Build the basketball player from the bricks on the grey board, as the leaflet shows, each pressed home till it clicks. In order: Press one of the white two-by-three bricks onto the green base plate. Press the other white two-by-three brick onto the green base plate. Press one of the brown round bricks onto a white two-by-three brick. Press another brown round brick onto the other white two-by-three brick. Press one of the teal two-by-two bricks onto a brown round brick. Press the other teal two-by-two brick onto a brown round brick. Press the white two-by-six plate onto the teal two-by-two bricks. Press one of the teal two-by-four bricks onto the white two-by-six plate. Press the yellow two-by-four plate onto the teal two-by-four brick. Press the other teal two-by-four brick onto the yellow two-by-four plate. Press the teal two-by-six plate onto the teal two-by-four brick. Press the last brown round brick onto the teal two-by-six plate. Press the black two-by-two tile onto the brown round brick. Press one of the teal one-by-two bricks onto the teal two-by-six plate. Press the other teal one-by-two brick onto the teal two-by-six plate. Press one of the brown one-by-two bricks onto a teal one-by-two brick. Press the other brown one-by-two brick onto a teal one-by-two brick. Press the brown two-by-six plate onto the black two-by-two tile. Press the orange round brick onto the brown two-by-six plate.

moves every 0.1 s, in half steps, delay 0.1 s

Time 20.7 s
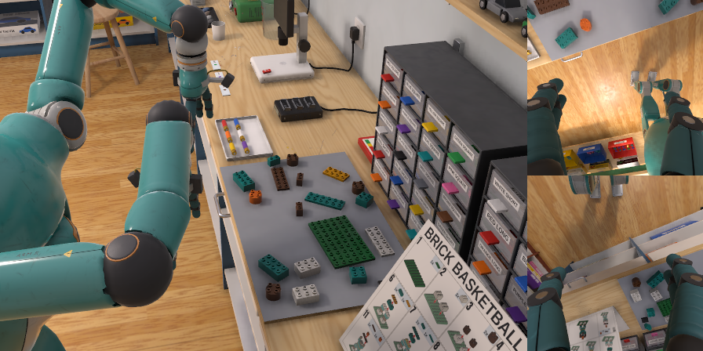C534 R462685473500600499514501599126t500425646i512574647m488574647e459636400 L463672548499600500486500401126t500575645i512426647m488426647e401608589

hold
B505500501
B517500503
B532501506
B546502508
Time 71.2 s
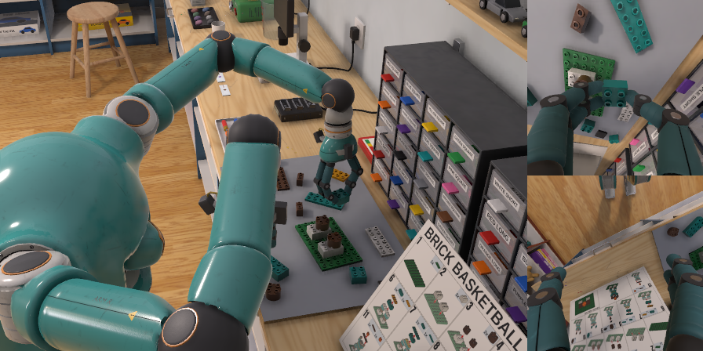C534 R496669433500600500518500598126t500425646i512574647m488574647e484628362 L540713543506599488589500546025t500521645i512478646m488479646e475647592

L469518465500518500500
L483524482499510502500
hold
hold
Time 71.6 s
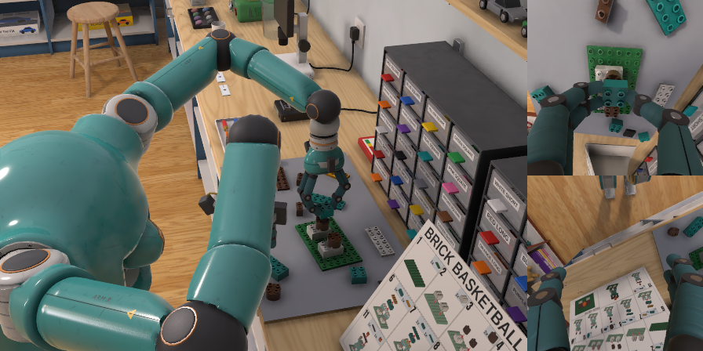C534 R496669433500600500518500598126t500425646i512574647m488574647e483628362 L532715535504599487595500532025t500521645i512478646m488479646e475646592

hold
hold
hold
hold
hold
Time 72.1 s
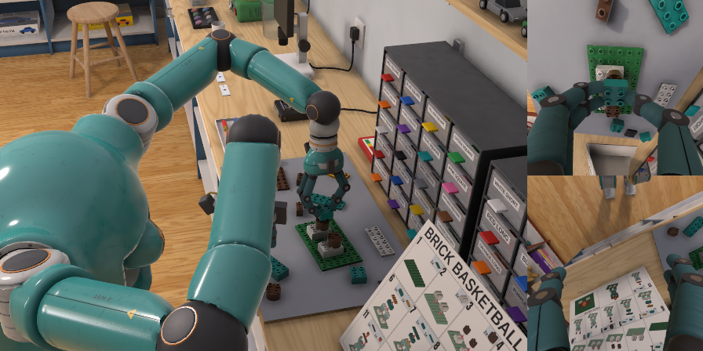C534 R496669433500600500518500598126t500425646i512574647m488574647e483628362 L532715535504599487595501532025t500521645i512478646m488479646e475646592

L500502500t500481491m500517494
Lt500488495i500513496m500506499
L497508501498502504500t500491497i500511497m500501501
L497514501498504508500t500494498i500508498m500499501
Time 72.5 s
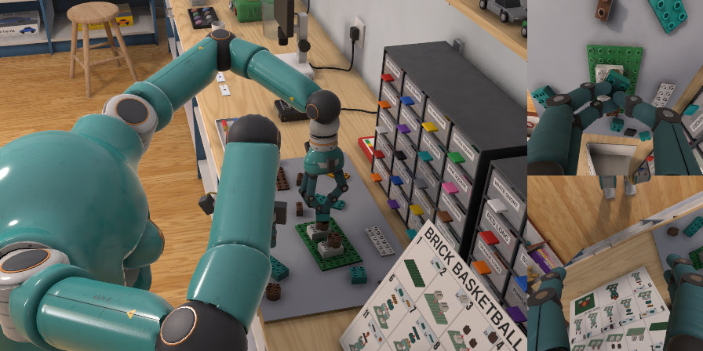C534 R496669433500600500518500598126t500425646i512574647m488574647e483628362 L532715535504599487595500532000t500507640i512487643m488498640e475646592

L497516501t500497499i500505499m500496502
L496518500t500501501i500501501m500493503
L495520502t500503501i500498501m500492503
L496522503t500505502i500496502m500492503
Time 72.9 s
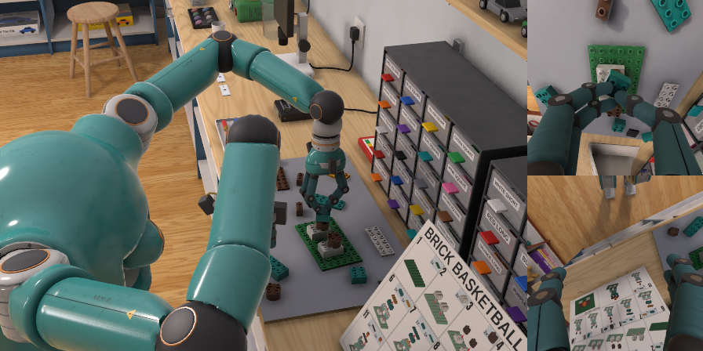C534 R496669433500600500518500598126t500425646i512574647m488574647e483628362 L532715534501599486595503530001t500509642i512489643m488493643e476647591

L498524504t500505502i500495503m500494502
L497526505m500497501
L497530505t500501501i500498502m500501499
L497536505t500499501i500499502m500504499
L495542504t500498500i500501502m500505498
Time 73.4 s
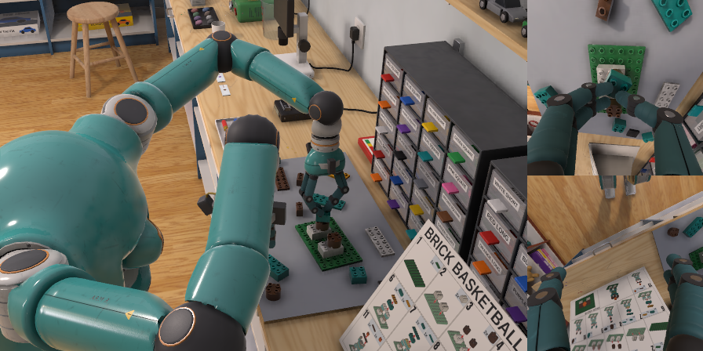C534 R496669433500600500518500598126t500425646i512574647m488574647e483628362 L532716534501599486595503530004t500510641i512489642m488487645e476647591

L494544506t500496499i500503501m500505498
L494546506
Lt500494499i500504501m500505498
L494538506t500492498i500506501m500508497
L495530504t500490496i500508500m500509496
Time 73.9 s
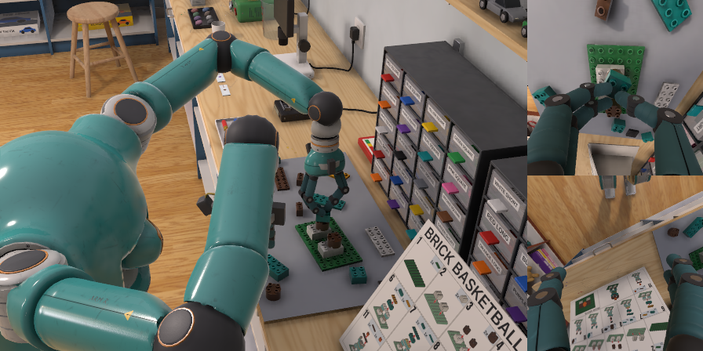C534 R496669433500600500518500598126t500425646i512574647m488574647e483628362 L532716534502599486595502530003t500509640i512488641m488489644e476647591

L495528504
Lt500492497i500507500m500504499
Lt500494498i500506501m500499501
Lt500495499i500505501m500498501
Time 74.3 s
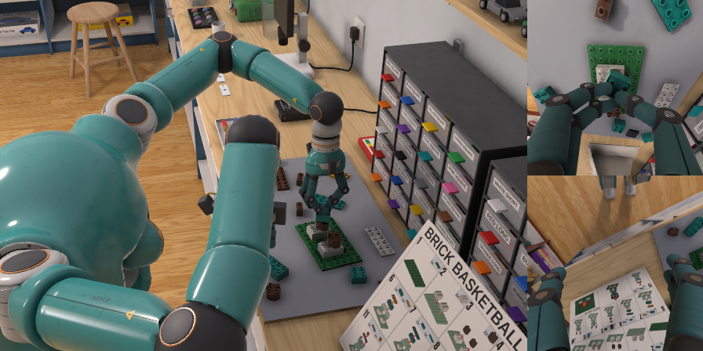C534 R496669433500600500518500598126t500425646i512574647m488574647e483628362 L532716534501599486595503530000t500508641i512488642m488496641e476647591

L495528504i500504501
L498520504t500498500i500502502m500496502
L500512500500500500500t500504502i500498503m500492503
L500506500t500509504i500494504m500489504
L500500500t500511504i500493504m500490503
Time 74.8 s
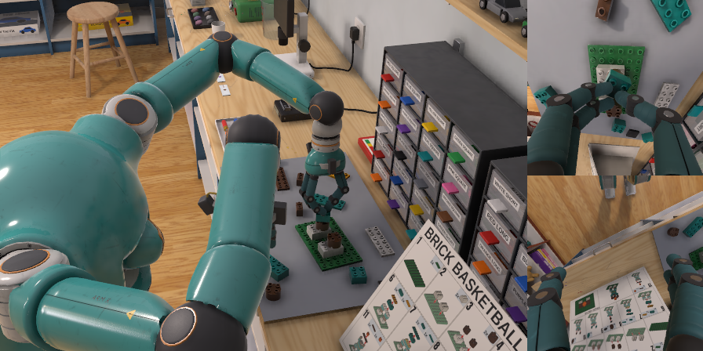C534 R496669433500600500518500598126t500425646i512574647m488574647e483628362 L532715534501599487595503530001t500509641i512489642m488492644e476647591

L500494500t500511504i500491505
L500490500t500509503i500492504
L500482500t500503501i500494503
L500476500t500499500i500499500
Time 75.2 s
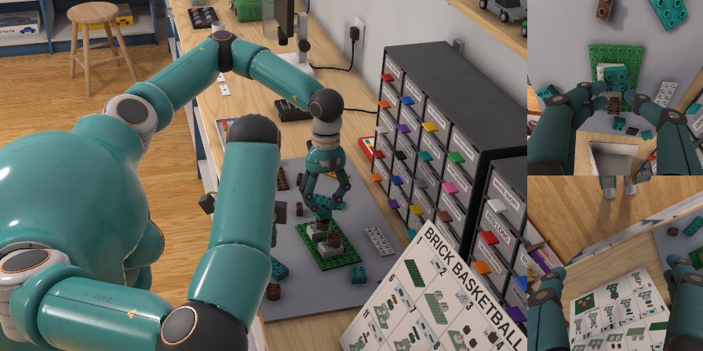C534 R496668433500600500518500598126t500425646i512574647m488574647e483628362 L532713534501599486595503530022t500521646i512480648m488483646e476647591

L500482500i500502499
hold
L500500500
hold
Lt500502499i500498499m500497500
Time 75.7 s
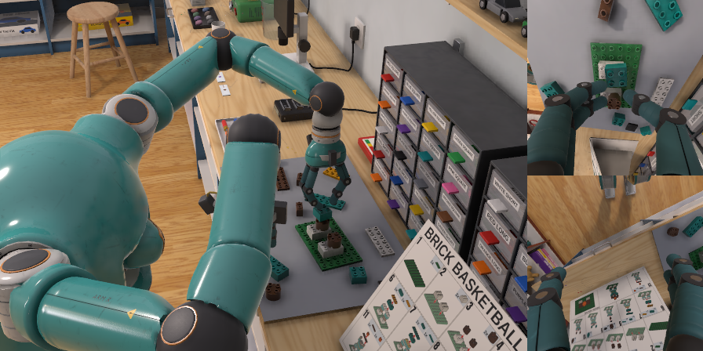C534 R496668433500600500518500598126t500425646i512574647m488574647e483628362 L532710534502599486595503530021t500520646i512481647m488482646e476645592

L499502502504496502500t500510500i500490500m500489500
L500504504506492501500t500511500i500489500m500489500
L500504504509492500500m500491500
L497504505511492501500
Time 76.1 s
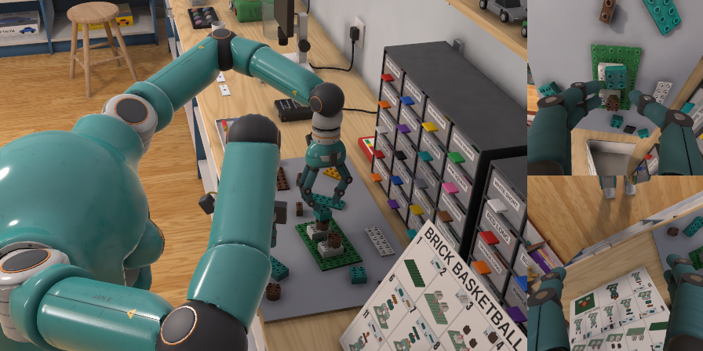C534 R496668433500600500518500598126t500425646i512574647m488574647e483628362 L532711535502599489594502534038t500529646i512473647m488473647e476645591

L499504506510490503500
L499504506508490502500
L499504506508490502500
L498506504510492503500
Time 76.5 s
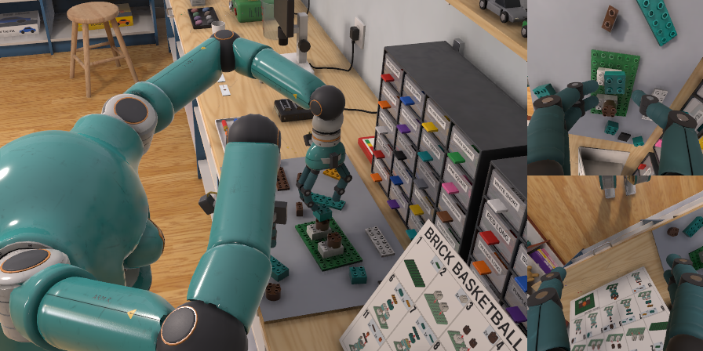C534 R496669433500600500518500598126t500425646i512574647m488574647e483628362 L532711536501600496592501539043t500531646i512471647m488470647e478646590

L499512502506494501500
L502518501
L499524502
L500528500
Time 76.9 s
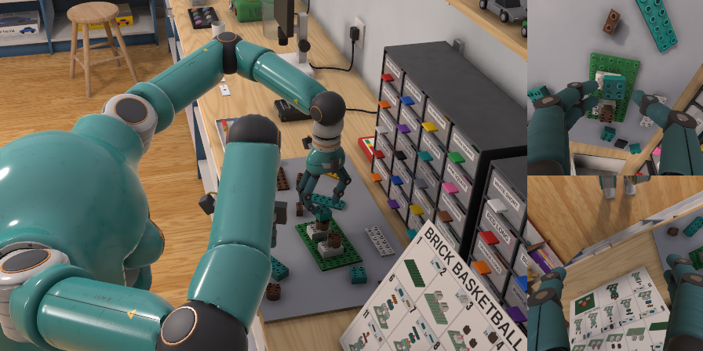C534 R496669433500600500518500598126t500425646i512574647m488574647e483628362 L532713537500600500590500543043t500531646i512470647m488470647e479647589

L500524500e503504499
L500518500e504500497
L500508500
L500502500500500500500
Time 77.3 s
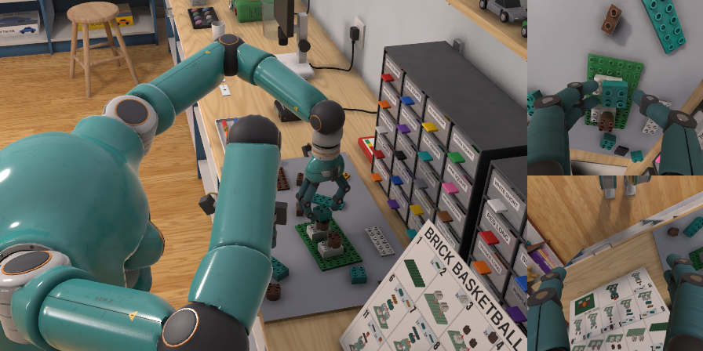C534 R496669433500600500518500598126t500425646i512574647m488574647e484628362 L531719537500600500590500543043t500531646i512470647m488470647e480648589

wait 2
Lt500497500i500503500m500502500
Lt500489500i500511500m500511500
Lt500488500i500512500m500512500
Lt500492500i500507500m500508500
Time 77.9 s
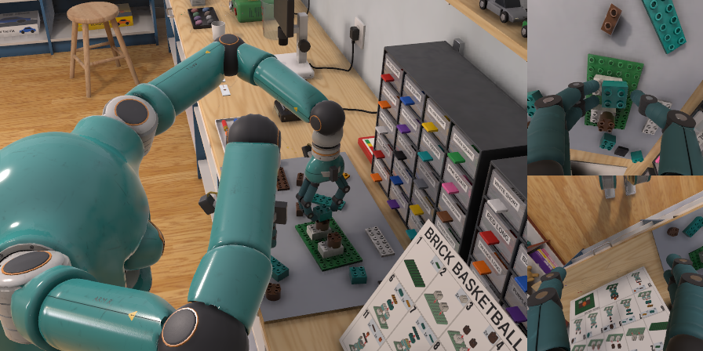C534 R496669433500600500518500598126t500425646i512574647m488574647e484628362 L531719537500600500590500543037t500527646i512474647m488473647e480648589

Lt500494497i500504498m500504498
Lt500483493i500512495m500512496
Lt500473487i500520492m500519492
Lt500473487i500521492m500521492
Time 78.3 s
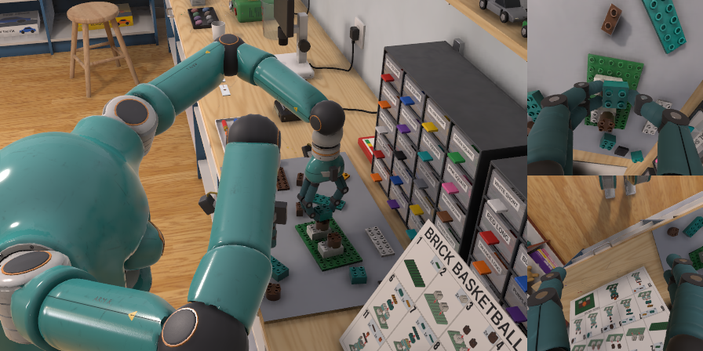C534 R496669433500600500518500598126t500425646i512574647m488574647e484628362 L531719537500600500590500543027t500522645i512478647m488478647e480648589

Lt500473487i500523491m500522491
L500496500
L501490498500502500500
L501488494500508500500
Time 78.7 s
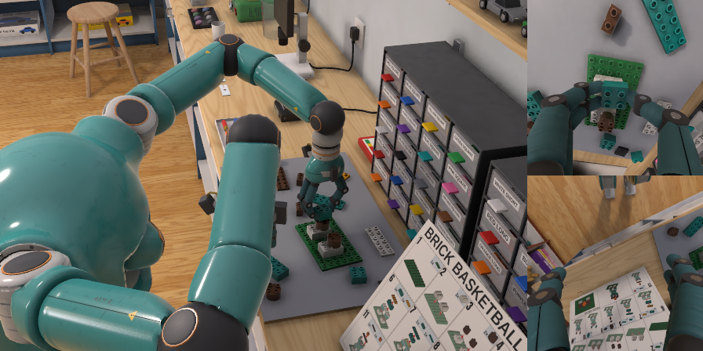C534 R496669433500600500518500598126t500425646i512574647m488574647e484628362 L531719537500600500590500543025t500521645i512478646m488478646e480648589

L502490492502512501500
L501494489502514501500
L502496488500514500500
L500498491
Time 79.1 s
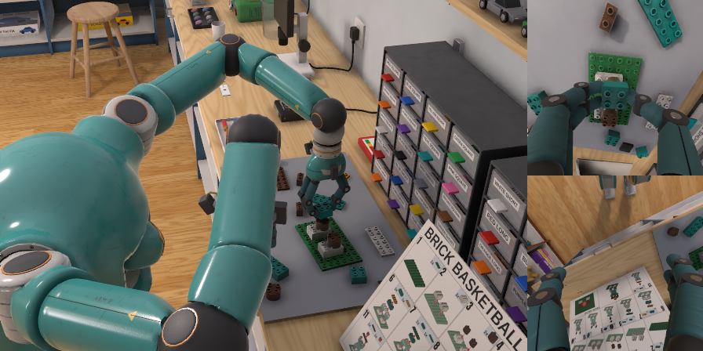C534 R496669433500600500518500598126t500425646i512574647m488574647e484628362 L532716535500600501593500536025t500521645i512478646m488478646e481648588

L499498497500504500500
L500500500
hold
hold
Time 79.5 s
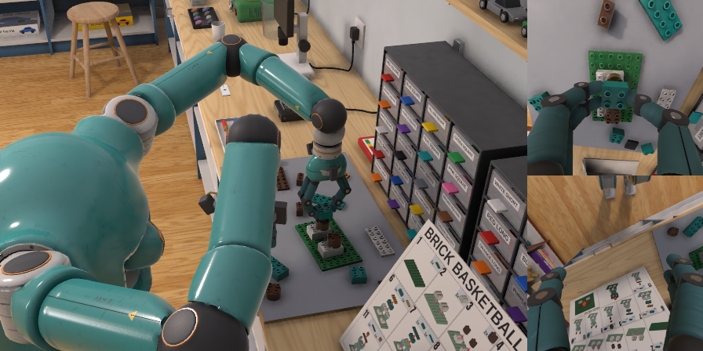C534 R496669433500600500518500598126t500425646i512574647m488574647e484628362 L532716534500600500595500532025t500521645i512478646m488478646e481648588

L499506502499498502500
L499510502498496504500
L499512502498498504500
L500510500
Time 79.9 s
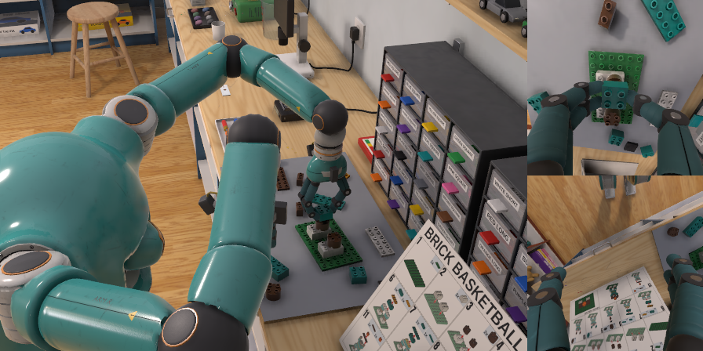C534 R496669433500600500518500598126t500425646i512574647m488574647e484628362 L532717534499600500594501533025t500521645i512478646m488478646e481648588

L500508500
L500506500
L500506500
L500506500
